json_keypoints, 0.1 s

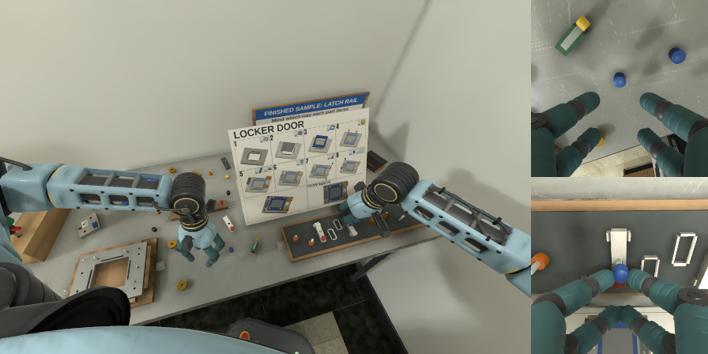R 487 -148 58, 18 10 -98, -49 87 0, 9, tips 18 -11 131, 19 14 131, -19 6 130, -19 -6 130. L 272 229 53, -21 0 -98, -2 -100 0, 33, tips 19 25 131, 19 -25 131, -19 -25 131, -19 25 131. Base. Camera 128 20 612, 61 16 -77, 25 -97 0
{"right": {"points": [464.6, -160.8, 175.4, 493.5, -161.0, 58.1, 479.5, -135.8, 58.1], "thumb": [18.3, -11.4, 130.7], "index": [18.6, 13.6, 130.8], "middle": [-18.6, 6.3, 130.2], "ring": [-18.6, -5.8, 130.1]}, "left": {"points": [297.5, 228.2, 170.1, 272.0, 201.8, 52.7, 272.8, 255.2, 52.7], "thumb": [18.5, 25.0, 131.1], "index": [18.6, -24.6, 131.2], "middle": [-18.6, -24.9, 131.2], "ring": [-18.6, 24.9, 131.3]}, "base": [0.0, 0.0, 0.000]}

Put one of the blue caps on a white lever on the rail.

{"right": {"points": [463.0, -162.3, 169.9, 489.7, -158.6, 52.6, 480.0, -141.1, 52.6], "thumb": [18.4, -6.7, 129.1], "index": [18.6, 5.3, 127.9], "middle": [-18.6, 0.1, 127.4], "ring": [-18.6, -0.1, 127.4]}, "left": {"points": [297.5, 228.0, 170.1, 272.0, 201.6, 52.8, 272.8, 254.9, 52.8], "thumb": [18.5, 25.0, 131.0], "index": [18.6, -24.7, 131.2], "middle": [-18.6, -25.4, 131.6], "ring": [-18.6, 25.5, 131.2]}, "base": [0.0, 0.1, 0.000]}
